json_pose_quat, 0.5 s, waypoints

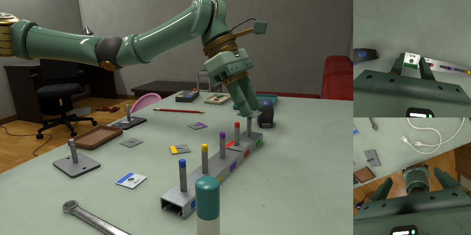R 474 -35 209, 0 0 -100, 0 -100 0, 110. L 768 436 86, 49 0 -87, 2 -100 1, 39. Camera 977 -63 241, -60 74 -31, 79 62 -6
{"right": {"position": [0.474, -0.035, 0.209], "rotation": [0.000, 1.000, 0.000, -0.001], "gripper": 0.110}, "left": {"position": [0.768, 0.436, 0.086], "rotation": [0.001, 0.967, 0.011, 0.254], "gripper": 0.039}}

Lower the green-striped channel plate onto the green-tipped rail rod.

{"left": {"position": [0.768, 0.435, 0.081], "gripper": 0.029}}
